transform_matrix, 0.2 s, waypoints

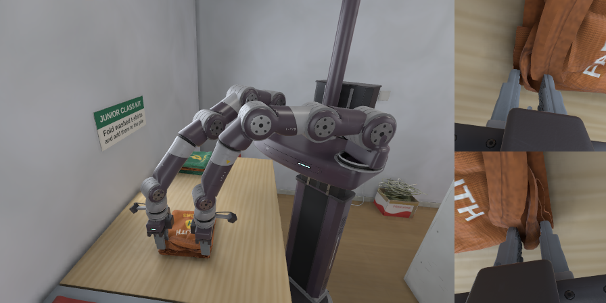R 568 -163 36, -3 -2 -100, 65 76 -3, 24. L 454 -54 36, -6 -6 -100, -65 -76 8, 25. Base. Camera 733 435 647, -54 -74 -40, -81 59 2
right matrix: -0.761 0.647 -0.032 0.568 0.648 0.761 -0.018 -0.163 0.013 -0.035 -0.999 0.036; gripper: 0.024
left matrix: 0.759 -0.649 -0.055 0.454 -0.651 -0.756 -0.062 -0.054 -0.001 0.083 -0.997 0.036; gripper: 0.025
base: 0.000 0.000 0.000

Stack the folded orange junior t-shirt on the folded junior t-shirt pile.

right matrix: -0.762 0.647 0.008 0.578 0.647 0.762 0.026 -0.153 0.011 0.025 -1.000 0.036
left matrix: 0.760 -0.649 -0.039 0.464 -0.650 -0.758 -0.042 -0.043 -0.002 0.057 -0.998 0.037
